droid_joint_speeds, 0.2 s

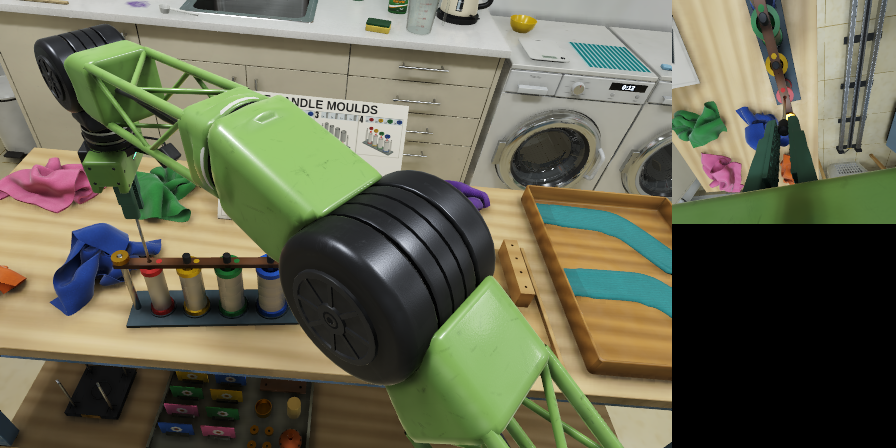R joints -19 54 43 -1 84 133, 1051 329 253, 0 -1 -100, -91 41 0, 13. Torso joints 570. Base. Camera 443 345 760, 61 -40 -68, -48 -87 8

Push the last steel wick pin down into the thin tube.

[0.00, 0.00, 0.12, 0.00, -0.12, 0.00, 1.00, 0.000, 0.000, 0.000, 0.00]
